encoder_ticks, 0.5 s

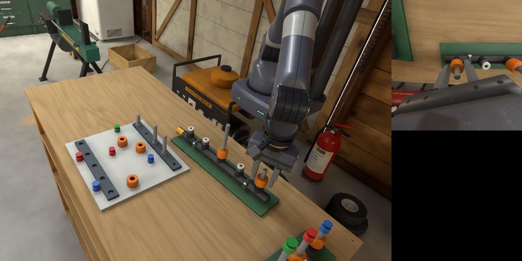R joints -40 51 72 0 58 -162, 462 340 78, -1 -1 -100, 38 -92 0, 37. Torso joints 520. Base. Camera 928 588 577, -53 -60 -60, -79 60 10
1592,2623,2872,2050,2704,201,37,520,0,0,2048

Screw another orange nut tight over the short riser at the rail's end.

1591,2621,2876,2049,2698,131,0,520,0,0,2048
